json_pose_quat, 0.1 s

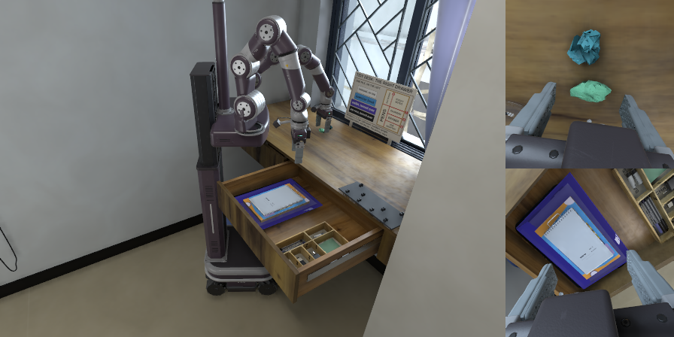R 257 -276 1065, 1 0 -100, 0 -100 0, 94. L 497 318 910, -1 0 -100, 35 -94 0, 86. Base. Camera 71 -1381 1696, 0 84 -54, 100 -1 -1
{"right": {"position": [0.257, -0.276, 1.065], "rotation": [0.002, 1.000, 0.000, 0.004], "gripper": 0.094}, "left": {"position": [0.497, 0.318, 0.910], "rotation": [0.002, -0.984, -0.179, 0.005], "gripper": 0.086}, "base": [0.000, 0.000, 0.000]}

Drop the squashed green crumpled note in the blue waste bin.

{"right": {"position": [0.256, -0.276, 1.065]}, "left": {"position": [0.496, 0.318, 0.895], "rotation": [0.002, -0.984, -0.179, 0.002]}}
